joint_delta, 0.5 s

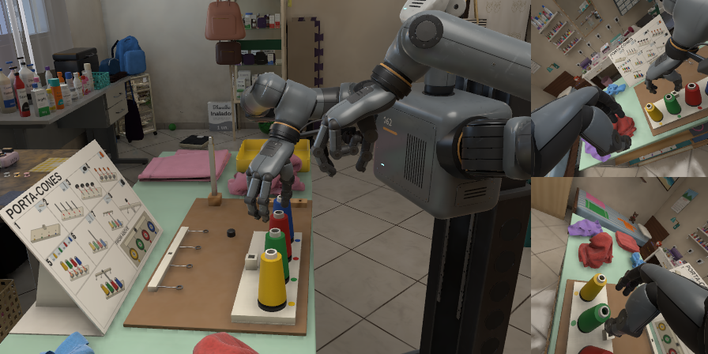R joints 76 47 -50 113 -113 82 -133, 460 49 200, 0 1 -100, 86 52 1, 56, tips 17 11 123, 27 83 125, 6 83 125, -13 41 67. L joints 98 117 -62 127 -67 75 -156, 391 218 341, 0 0 -100, -97 24 0, 34, tips 17 -21 124, 26 -72 124, 6 -73 125, -13 -40 66. Torso joints 563. Camera 749 888 623, -29 -88 -37, -95 32 -3

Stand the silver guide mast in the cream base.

R464500470516457468512501t500500500i500500500m500500500r500500500 L466534470552476433501500t500500500i500500500m500500500r500500500 T539
